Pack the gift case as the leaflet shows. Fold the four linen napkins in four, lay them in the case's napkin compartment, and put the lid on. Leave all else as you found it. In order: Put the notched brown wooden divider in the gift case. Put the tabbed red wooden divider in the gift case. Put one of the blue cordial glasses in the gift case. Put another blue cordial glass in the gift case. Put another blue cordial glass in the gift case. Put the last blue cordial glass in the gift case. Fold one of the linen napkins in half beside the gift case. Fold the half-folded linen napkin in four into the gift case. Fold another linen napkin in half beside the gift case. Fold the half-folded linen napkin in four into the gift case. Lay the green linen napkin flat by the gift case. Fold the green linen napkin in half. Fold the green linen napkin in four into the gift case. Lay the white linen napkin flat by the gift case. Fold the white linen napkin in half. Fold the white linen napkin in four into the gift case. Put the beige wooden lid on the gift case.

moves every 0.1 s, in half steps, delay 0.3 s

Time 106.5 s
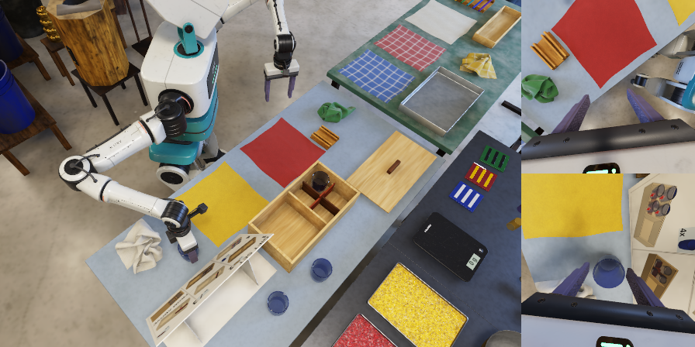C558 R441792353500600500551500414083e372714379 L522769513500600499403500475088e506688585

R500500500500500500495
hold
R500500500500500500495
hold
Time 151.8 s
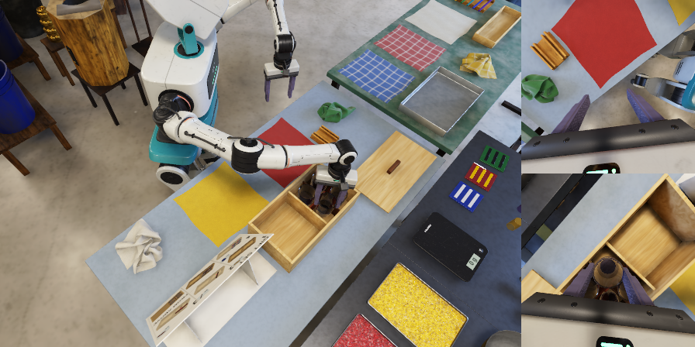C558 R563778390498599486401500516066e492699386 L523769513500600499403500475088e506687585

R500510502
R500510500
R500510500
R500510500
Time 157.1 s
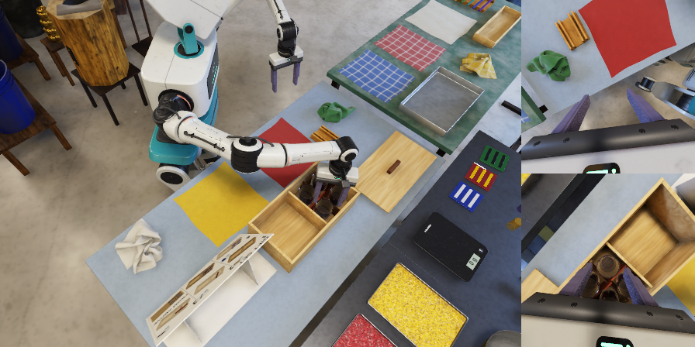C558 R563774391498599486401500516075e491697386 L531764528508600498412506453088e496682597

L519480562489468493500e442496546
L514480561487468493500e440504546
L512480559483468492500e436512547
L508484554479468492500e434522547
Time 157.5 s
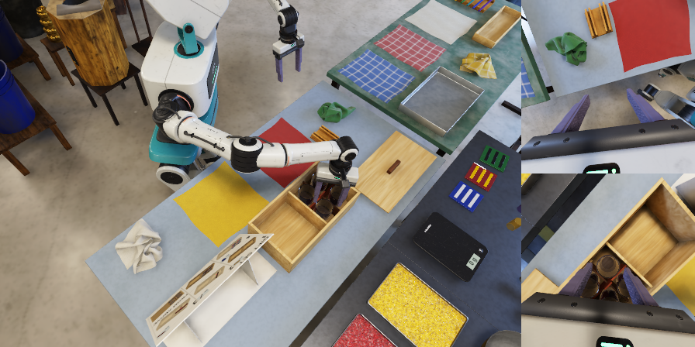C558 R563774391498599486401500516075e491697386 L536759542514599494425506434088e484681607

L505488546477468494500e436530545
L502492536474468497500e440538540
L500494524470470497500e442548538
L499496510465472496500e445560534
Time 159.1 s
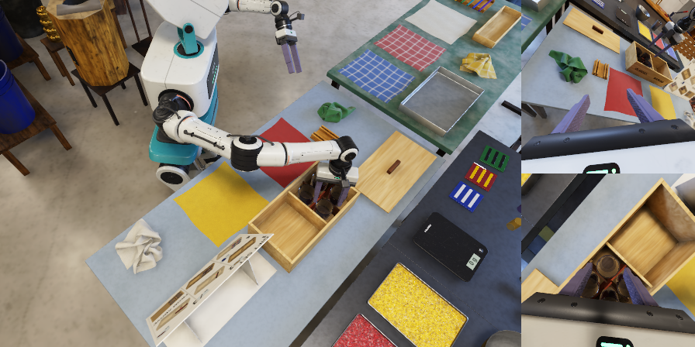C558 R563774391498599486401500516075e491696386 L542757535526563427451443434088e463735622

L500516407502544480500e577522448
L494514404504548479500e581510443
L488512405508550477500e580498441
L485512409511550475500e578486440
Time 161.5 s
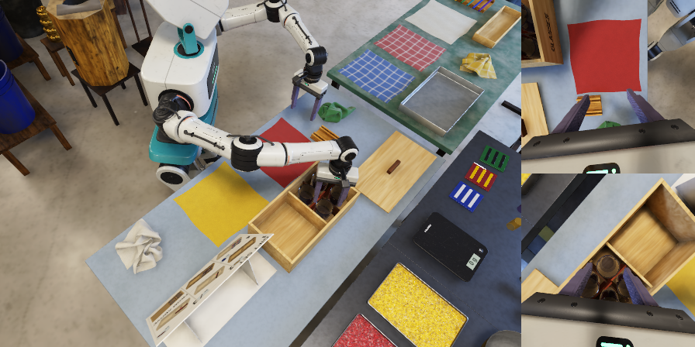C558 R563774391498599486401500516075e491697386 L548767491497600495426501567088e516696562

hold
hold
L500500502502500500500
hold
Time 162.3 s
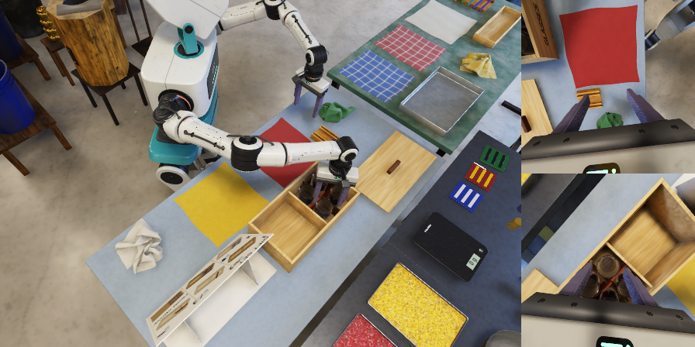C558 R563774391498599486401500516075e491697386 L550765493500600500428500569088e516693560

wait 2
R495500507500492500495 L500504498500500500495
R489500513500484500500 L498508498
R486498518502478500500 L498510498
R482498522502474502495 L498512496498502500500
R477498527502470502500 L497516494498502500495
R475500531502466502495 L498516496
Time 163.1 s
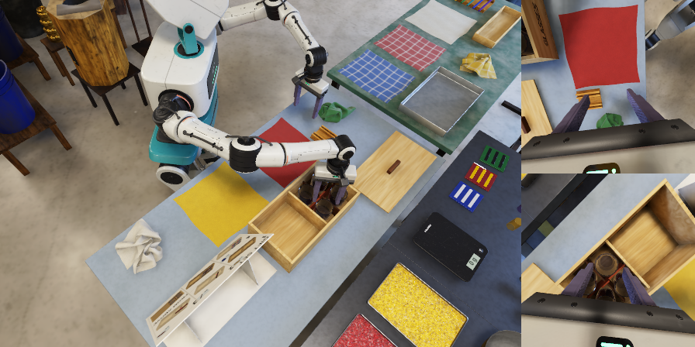C558 R561774393499599487400500506070e489696384 L550767493500600500428500569084e516694560

R473498533502464502500 L496516496500500500495
R473498531502464502495 L496518496500502500500
R475500531502464502500 L498518496500502500495
R475500533502464502500 L497516494
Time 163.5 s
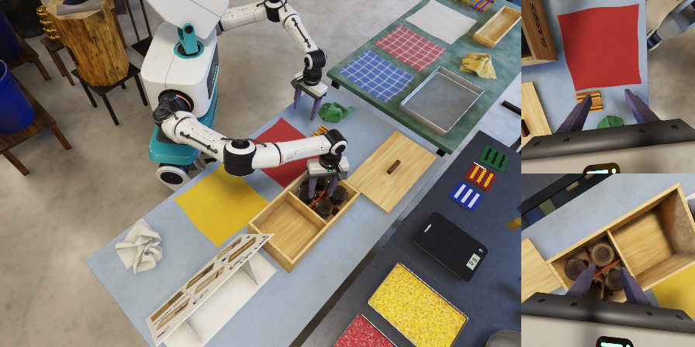C558 R555774399501599488402499481060e486694380 L549770492500600500429500570074e517695560

R473498533502464502500 L497516494500500500495
R473498531502464502500 L496516496
R475500531502464502500 L496518496500502500495
R475500533502464502497 L498518496
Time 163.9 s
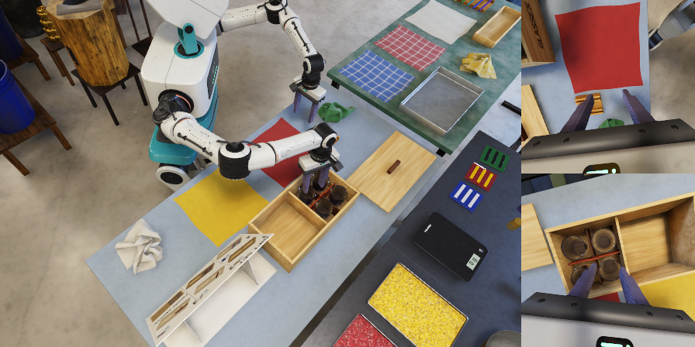C558 R550773406504599490411499455055e483693377 L548774491500600500429500571064e517697559

R473500533502464502500 L498518496500502500495e501502494
R473498533502464502500 L498516496
R473498531502466502500e494494497 L498516496
R475500531502466502500e494494497 L498516496
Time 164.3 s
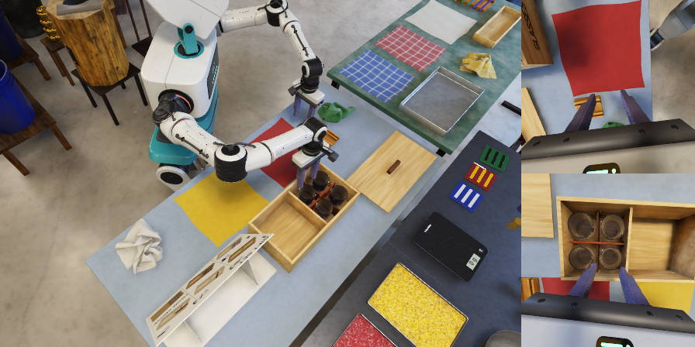C558 R544773413505600492427498432055e480693375 L548778490500600500430500571054e517699558

R475500531502464504500e498500498 L498518496
R473500533502464504500e498500498 L498518496500502500500
R473500533502464502500e496498496 L498518498500502500497
R473500533502464502500 L500516500
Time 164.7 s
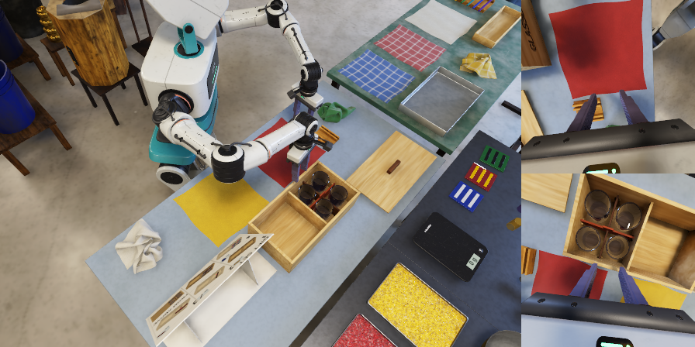C558 R538773420506600495448499415052e479692375 L547781490500600500430500572054e518700557

R473502533502464502500 L500516498500500500497
R473504533502464502500 L500518498
R473506531502466502500 L498518498
R473508531500464502500 L498518500
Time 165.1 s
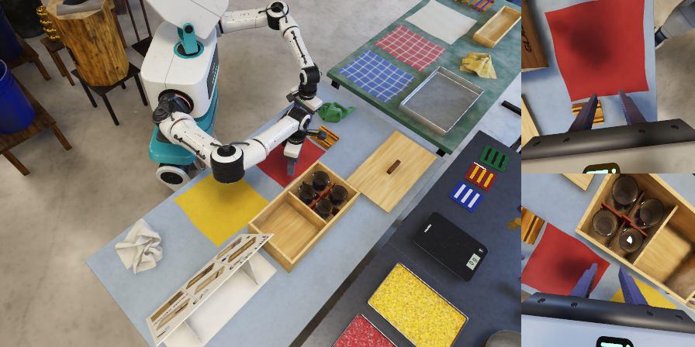C558 R532773427505600498473499404052e479692374 L547785489500600500431500572051e518702557

R473508531500464502500 L500518500
R473508531500464504500 L500518500
R473510531500464504500 L500518498
R473510531498464502500 L500518498
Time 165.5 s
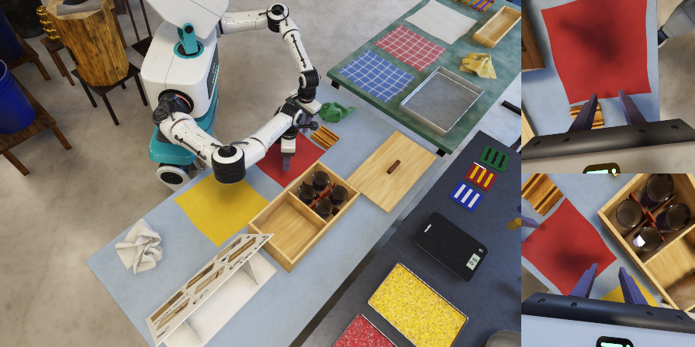C558 R526775434505600499500499400052e480693375 L547789489500600500431500572051e518704556

R473510531498464502500e511494513 L500518500
R475508531500464502500 L500516500
R475508531500464502500 L500518500
R473510531500466502500 L500518500
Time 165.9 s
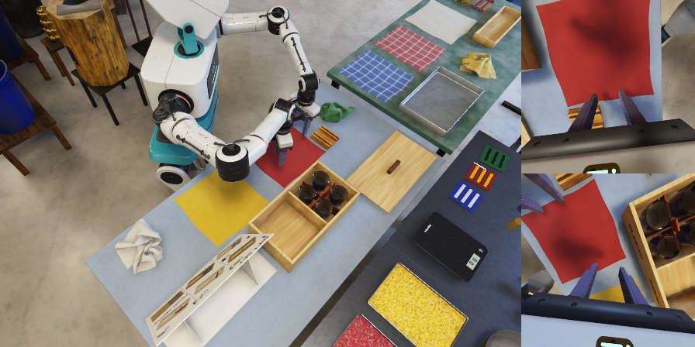C558 R520777441503600499528499404052e483693378 L546793489500600500431500572051e519707556

R473510531500466502500 L500518500
R475512531500464502500 L500518500
R477522527500466502500 L500518500e500502498
R480536522500470502500 L500518500
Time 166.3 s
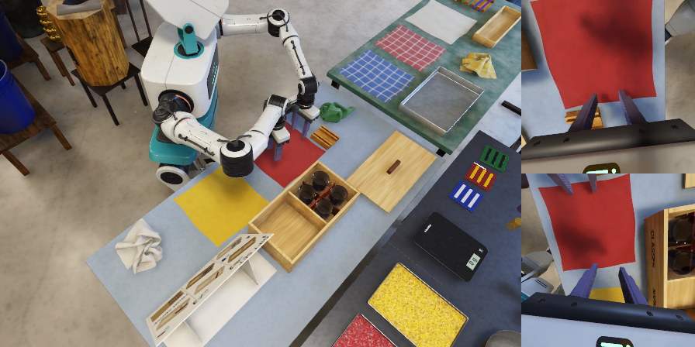C558 R515779448501600500552499415052e486693381 L546797489500600500431500572051e519709556

R487556513500482502500 L500516500
R491572509 L500518500
R496576504e517534512 L500516500
R500572500e513532509 L500514500
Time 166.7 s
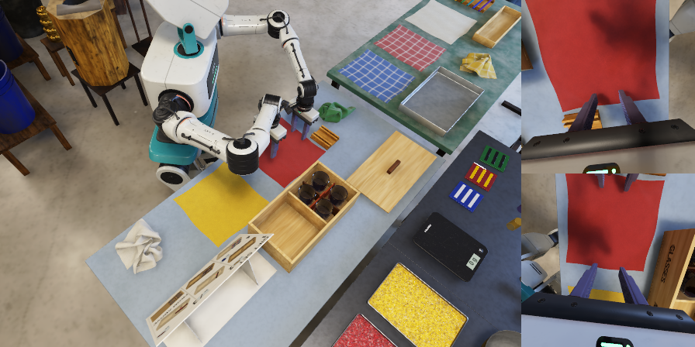C558 R511787453500600500569500428052e490697384 L546801489500600500431500572051e519710555

R500556500e511528509 L500510500
R500538500 L500508500
R500520500
hold
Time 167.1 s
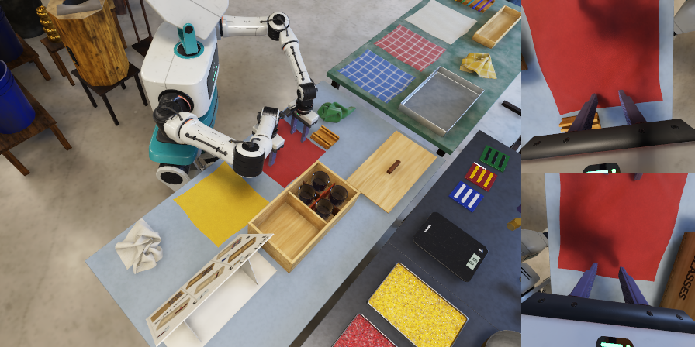C558 R510802453500600500569500428052e493705386 L546804489500600500431500572051e519712554

hold
hold
hold
hold
R500502500 L500502500
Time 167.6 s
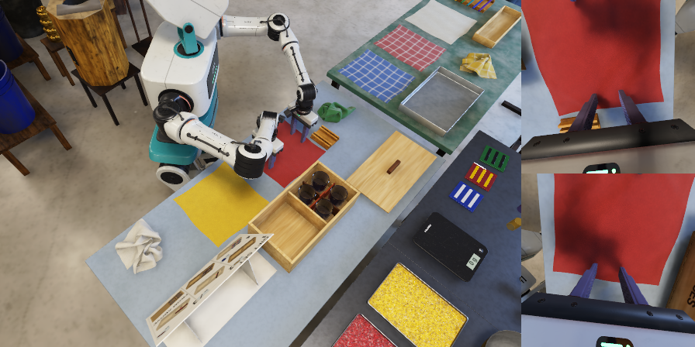C558 R510804453500600500569500428052e493706387 L546804489500600500431500572051e519712554

R500504500 L500504500
R500504500
R500504500 L500502500
L500504500
R500502500
R500502500 L500502500
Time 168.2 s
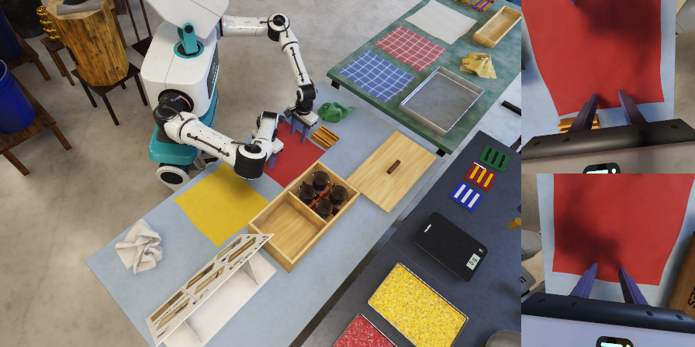C558 R510805453500600500569500428052e493706387 L546805489500600500431500572051e519713554

R500504500 L500502500
L500504500
R500502500 L500504500
R500504500
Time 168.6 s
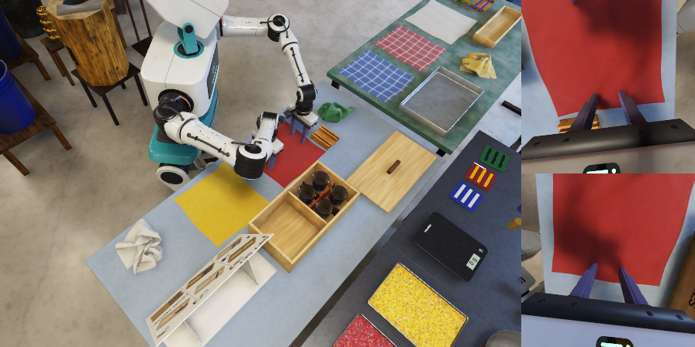C558 R510806453500600500569500428052e494707387 L546806489500600500431500572051e519713554

R500506500 L500502500
L500504500
R500506500 L500504500
L500504500
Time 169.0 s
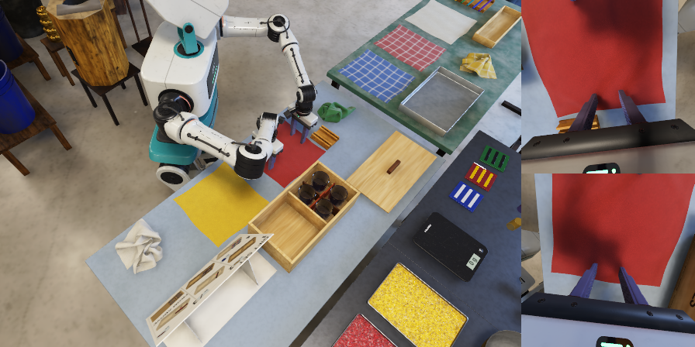C558 R510806453500600500569500428052e494707387 L546806489500600500431500572051e519713554

L500506500
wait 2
R500506500500500500495 L500506500500500500495
hold
R500504500 L500504500
hold
R502504500500500500495 L500506500500500500495
R502504500500500500495 L500506500500500500495
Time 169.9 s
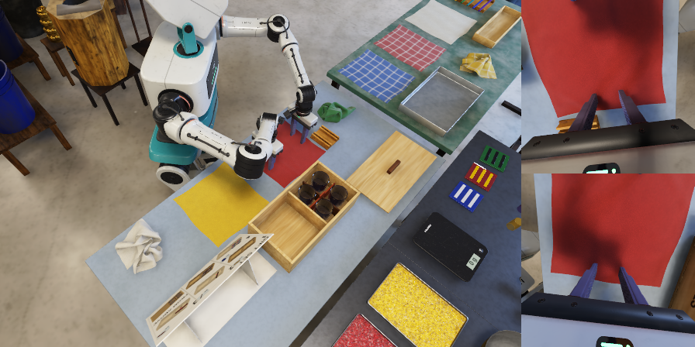C558 R510806453500600500569500428051e494707387 L546806489500600500431500572051e519714554

R500504500500500500495 L500504500500500500495
R500506500
R500506500500500500497 L500506500500500500497
hold
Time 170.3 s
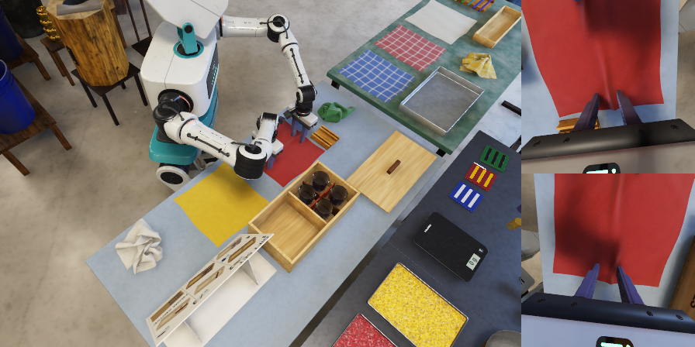C558 R510806453500600500569500428039e494707387 L546806489500600500431500572039e519714554

R500504498
hold
hold
hold
R500506498500500500495 L500506500500500500495
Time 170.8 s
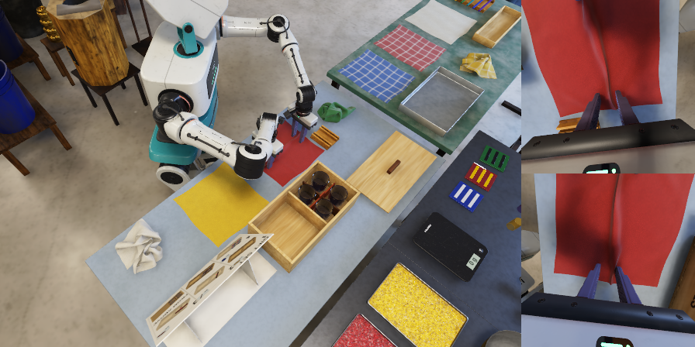C558 R510806453500600500569500428036e494707387 L546806489500600500431500572036e519714554

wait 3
R500506498500500500495 L500504500500500500495
hold
R500504500500500500497 L500506500500500500497
hold
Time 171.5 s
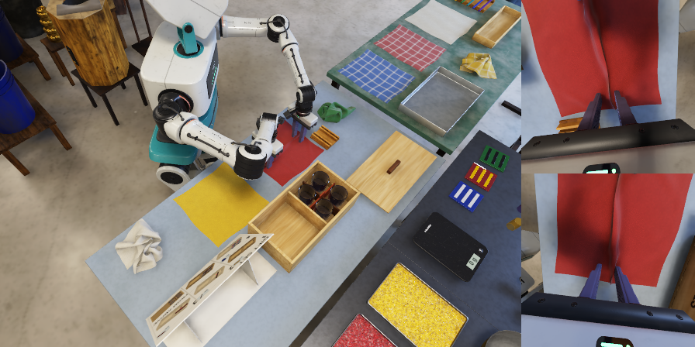C558 R510806453500600500569500428027e494707387 L546806489500600500431500572026e519714554

R500506498
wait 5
R500504500498500500495 L500506500500500500495
hold
R500506498
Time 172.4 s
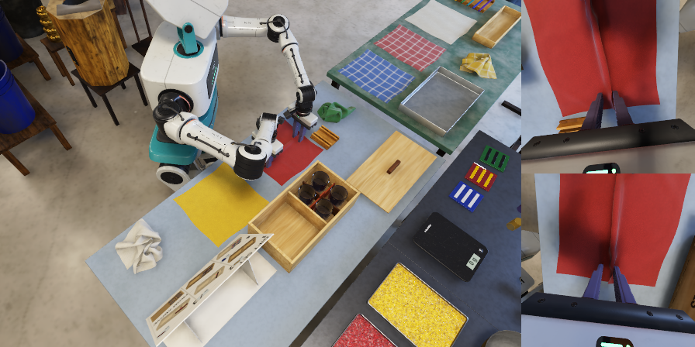C558 R510806453500600500569500428025e493707387 L547806489500600500431500572023e519714554

hold
R500504498500500500495 L500504500
R500504498500500500495 L500506500500500502495
R502504498500500500496
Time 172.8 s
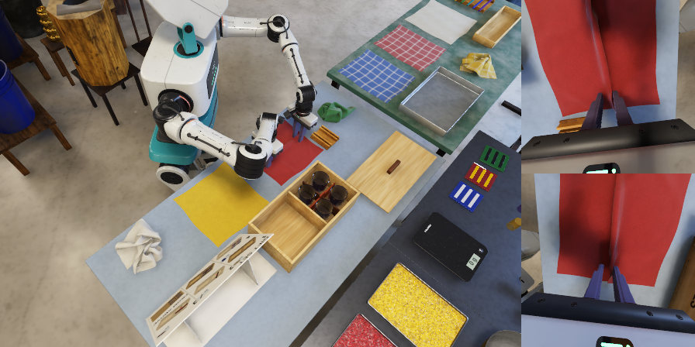C558 R510806453500600500569500428020e494707387 L547806489500600500431500572019e519714554

L500506500500500500497
hold
hold
hold
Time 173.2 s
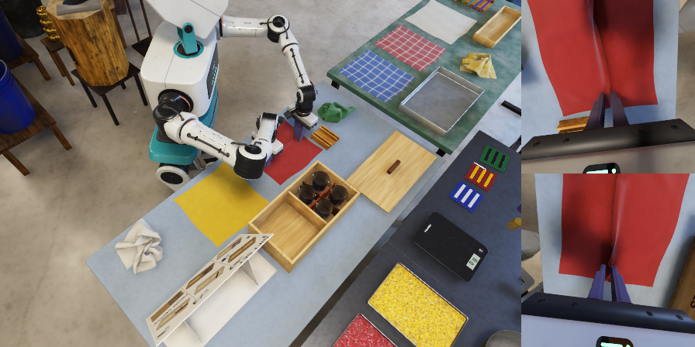C558 R510806453500600500569500428013e494707387 L547806489500600500431500572012e519714554

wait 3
R500506498500500500495 L498506502500500500496
R500504498
R500504498500500500495 L500506502500500500496
hold
R500504500500500500497
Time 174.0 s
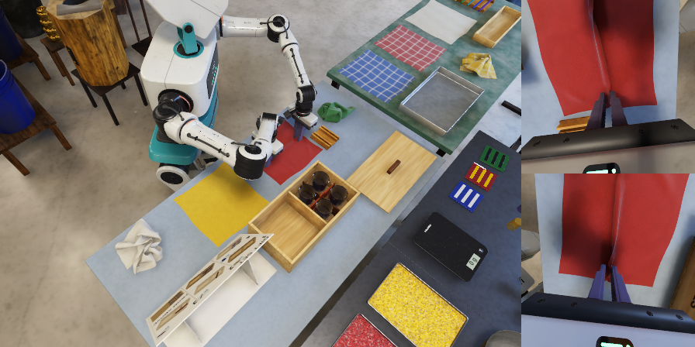C558 R510806453500600500569500428013e494707387 L547806489500600500431500572011e519714554

L500506500500500502497
hold
R500504498498500500497 L500506502500500500500
hold
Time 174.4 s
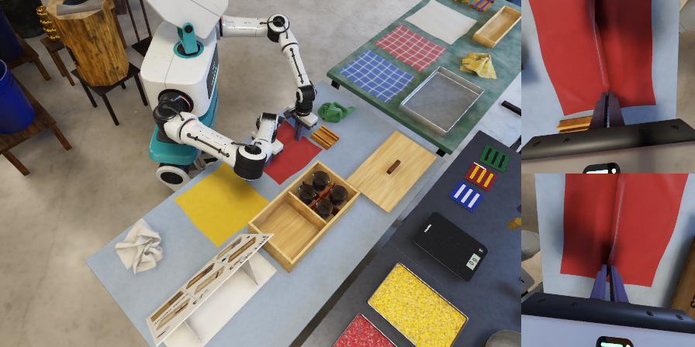C558 R510806453500600500569500428003e494707387 L547806489500600500431500572002e519714554

R500504498500500502500 L500508502
hold
hold
R500506498 L500506502
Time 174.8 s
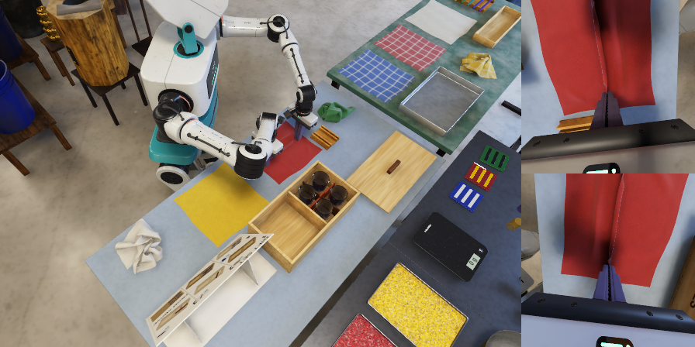C558 R510806453500600500570500428002e494707387 L547806489500600499431501572002e519714554

hold
hold
L500508502
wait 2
R498496500 L498498502
R498486500 L496488504
R496474502 L498474504
R494464505 L496462504
R494458505 L495458507
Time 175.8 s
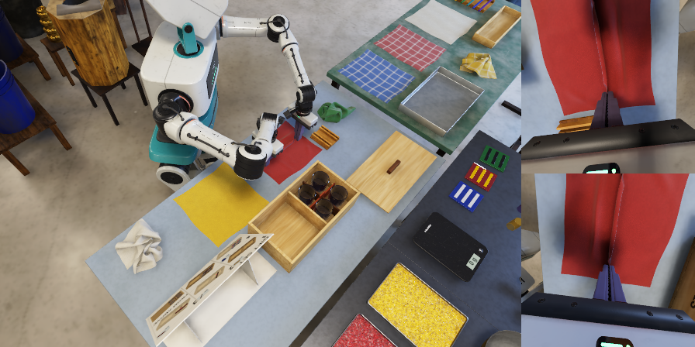C558 R510806453500600500569500428002e493707387 L546806489500600500431500572002e519713555

R494454505 L493456509
R491454507 L491454511
R487456511 L489456513502500500500
R485460514498500500500 L486458516e495470515
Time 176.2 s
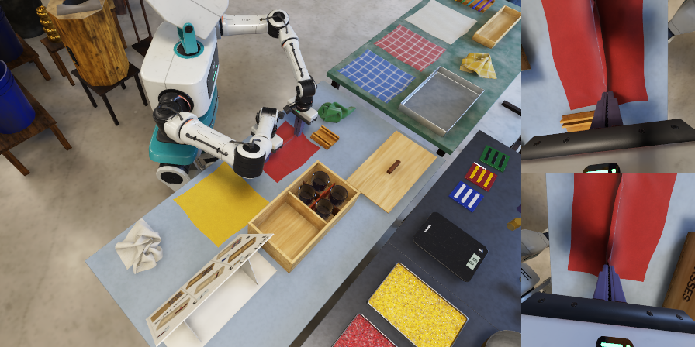C558 R509798454500600500569500428002e492702386 L545798490500600499431500572002e519709558

R482462516 L484460518e494470519
R480462518 L480462520e493474525
R478462520 L478464522
R478464520 L478464522
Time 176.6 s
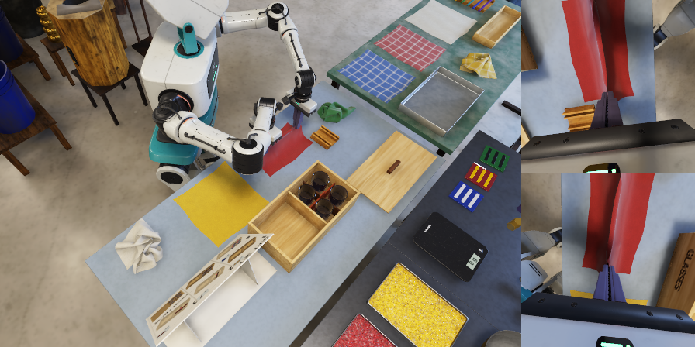C558 R506788457500600500569500428002e492697387 L542788493500600500431500572002e518702562

R478464520 L478464522
R476464521 L478464524
R476466521e500472516 L476464525
R480468520 L480468520
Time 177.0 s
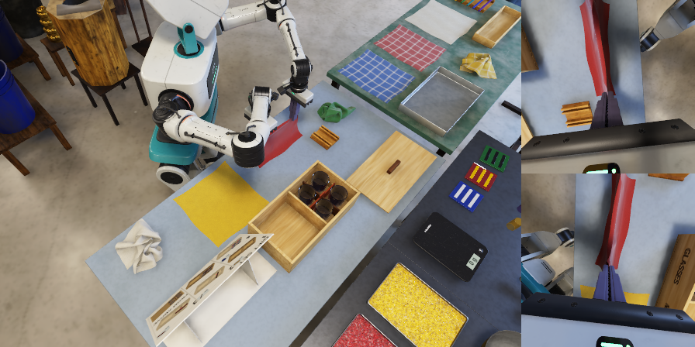C558 R501780461500600499569499428002e492693390 L538780498501600500431500572002e515698569

R482472518 L484474518
R485480512 L487478513e491482513
R491486507 L491486509
R494492505 L496494504
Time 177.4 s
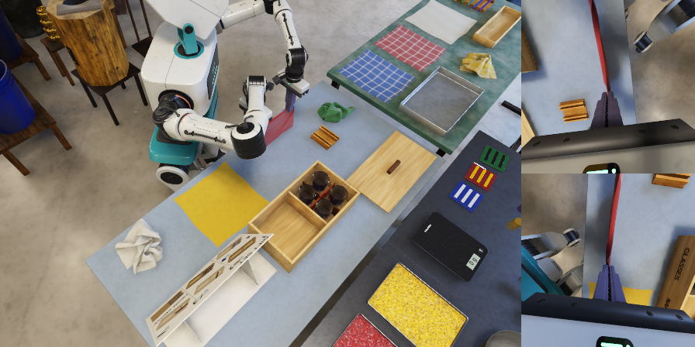C558 R497772466500600499570499428002e492687393 L533773502500600500431500572002e513694575

L500498502
hold
hold
hold
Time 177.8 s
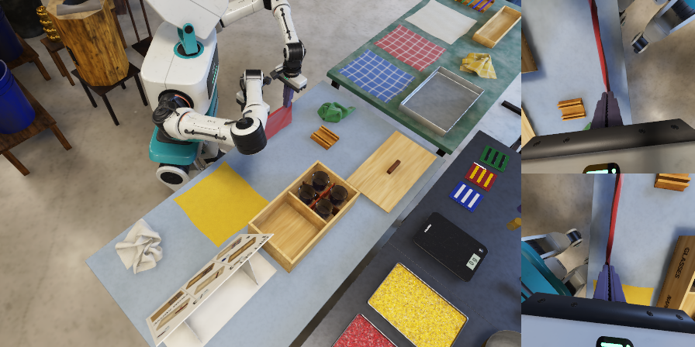C558 R495770467500600500570500428002e493686394 L531770504500600500431500572002e512692576

hold
hold
hold
hold
